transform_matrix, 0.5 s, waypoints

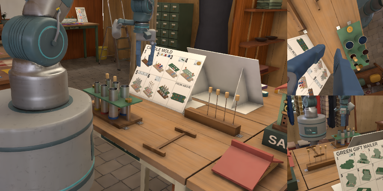R 442 346 250, -1 0 -100, -96 27 1, 30. Base. Camera 60 -791 522, 31 89 -33, 95 -32 3
matrix: -0.266 -0.964 -0.012 0.442 -0.964 0.267 -0.001 0.346 0.004 0.012 -1.000 0.250; gripper: 0.030
base: 0.000 0.000 0.000

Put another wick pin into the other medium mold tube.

matrix: -0.267 -0.964 -0.006 0.605 -0.964 0.267 -0.007 0.245 0.008 0.004 -1.000 0.242
